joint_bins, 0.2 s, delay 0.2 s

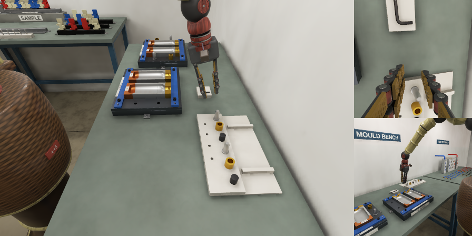R joints -23 33 28 77 -12 29 -63, 695 257 100, 25 -1 -97, 96 11 24, 31. Torso joints 321. Camera 629 -334 481, -7 74 -67, 100 9 -1

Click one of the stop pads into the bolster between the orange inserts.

146 139 121 117 139 150 101 60 128
